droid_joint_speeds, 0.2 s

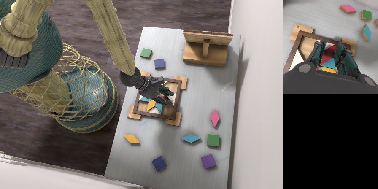R joints 133 -4 -35 127 -40 31 -125, 642 -518 59, 52 -27 -81, -45 -89 0, 33. Torso joints 596. Camera 600 -919 1077, -6 41 -91, 96 -24 -17

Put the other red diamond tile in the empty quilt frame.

[-0.04, 0.01, 0.00, 0.00, 0.04, 0.03, -0.04, 0.79, 0.000]
